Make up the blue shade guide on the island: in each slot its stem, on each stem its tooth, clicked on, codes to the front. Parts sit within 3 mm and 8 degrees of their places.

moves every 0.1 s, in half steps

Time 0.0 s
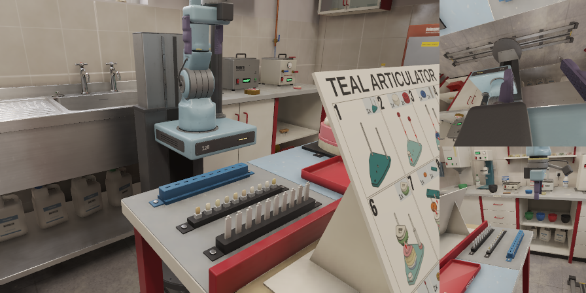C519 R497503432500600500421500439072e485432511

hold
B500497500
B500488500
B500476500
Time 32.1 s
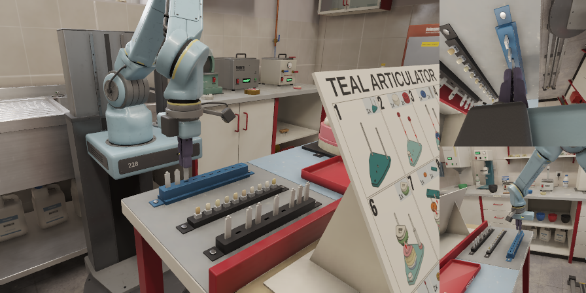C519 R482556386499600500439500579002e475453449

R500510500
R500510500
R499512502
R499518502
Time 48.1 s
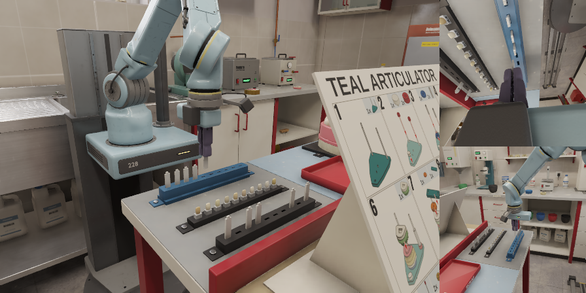C519 R491553392500600500439500579002e478452456

R494524506
R499516502
hold
hold
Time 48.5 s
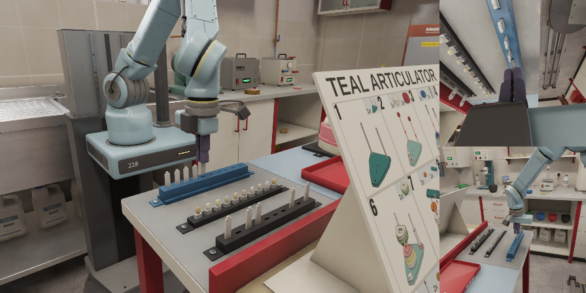C519 R490556393499600500439500579002e478453455

hold
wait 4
R501502498
R501506498
R500508500
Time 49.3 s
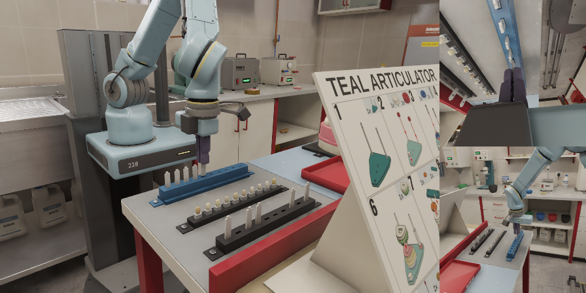C519 R490557393499600500439500579002e479453454

R499510502
R500510500
R500512500
R500516500
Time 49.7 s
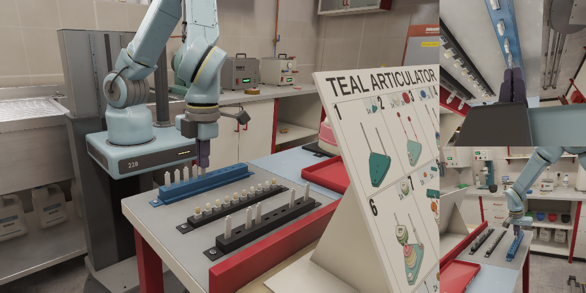C519 R490559393499600500439500579002e479454453

R500512500
R500512500
R500512500
R500510500
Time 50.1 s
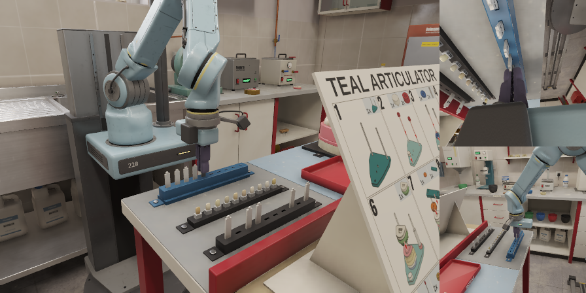C519 R490562393499600500439500579002e480455452

hold
R500502500
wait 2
R500500500500500500510
R500500500500500500508
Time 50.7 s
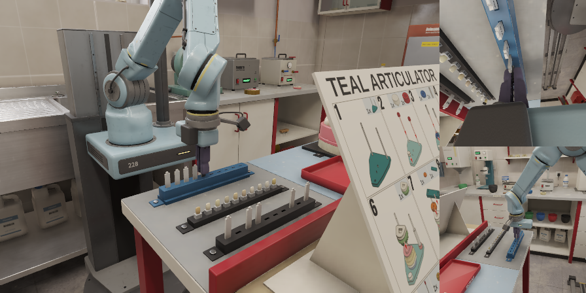C519 R490562393499600500439500579007e480456452

hold
hold
hold
hold
R501486498
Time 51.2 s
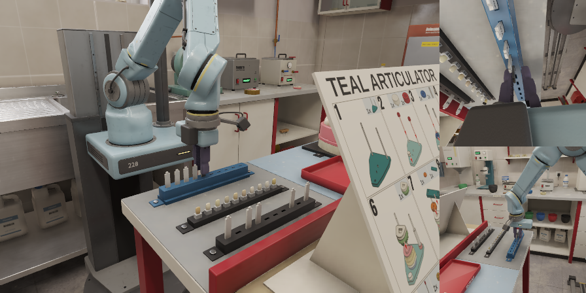C519 R490562393499600500439500579014e480456452

R502470496
R504460493
R507460486
R517474464
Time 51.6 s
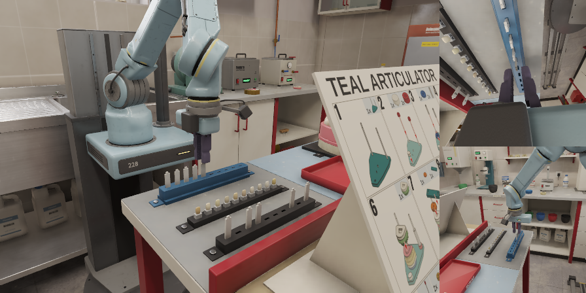C519 R491554391500600500439500579014e478453454

R526488442
R537498422
R542500412
R544502408
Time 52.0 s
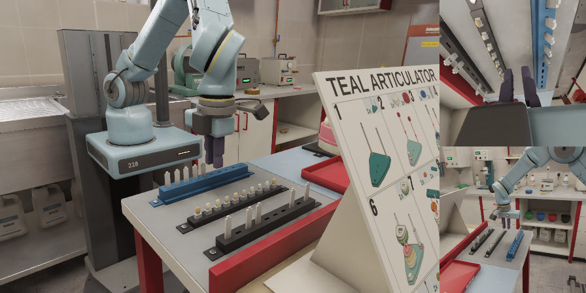C519 R499553375499600500439499579014e483462445

R543502405
R541502411
R536502419
R530506434
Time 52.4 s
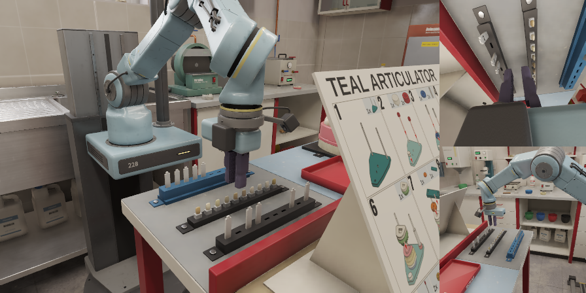C519 R507553356499600500439499579014e485476430

R524510451
R515516472
R505520487
R502512496
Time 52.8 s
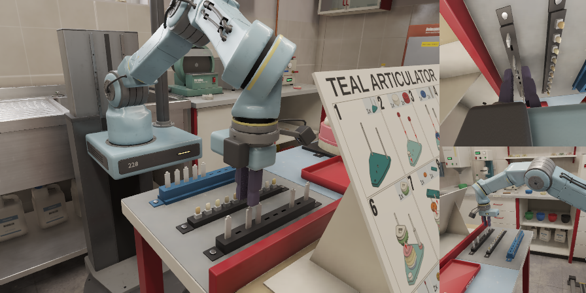C519 R511556349499600500439499579014e486485424

R500504500
hold
hold
hold
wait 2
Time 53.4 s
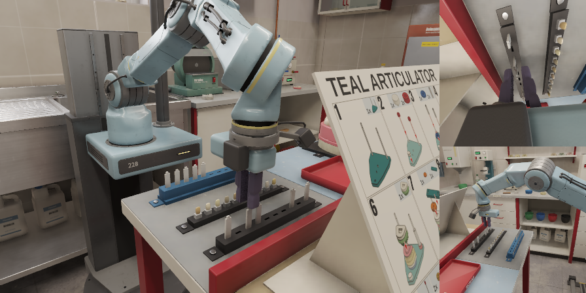C519 R511557349499600500439500579014e486485424

R500510500
R499520502
R499526502
R499524502
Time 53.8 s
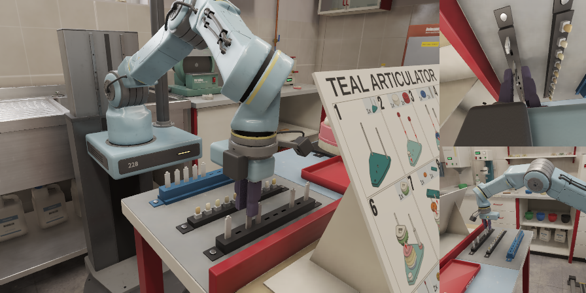C519 R510561349499600500439500579014e486486424

R499518502
R498512504
hold
hold
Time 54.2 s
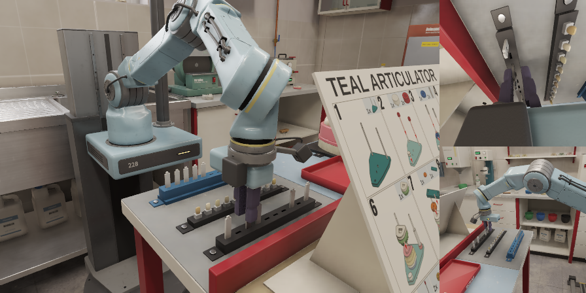C519 R510563350499600500439500579014e487486424

R500502500500500500486
hold
hold
hold
